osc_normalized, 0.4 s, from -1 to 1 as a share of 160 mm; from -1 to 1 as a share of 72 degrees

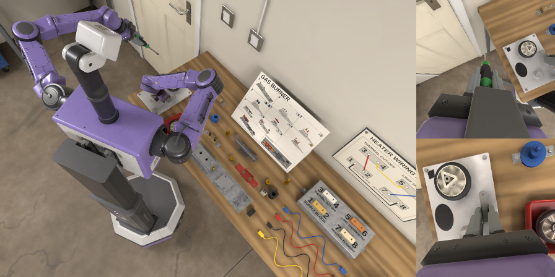R 439 9 48, 36 -18 -92, -45 -89 0, 17. L 602 239 211, 40 -42 -82, -85 -50 -15, 25. Base. Camera -275 -451 1250, 44 13 -89, 40 -92 7

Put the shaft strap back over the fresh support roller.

[0.100, 0.056, 0.174, -0.060, -0.121, -0.003, 0.86, 0.000, 0.000, 0.000, 0.000, 0.000, 0.000, 0.81, 0.000, 0.000, 0.000]
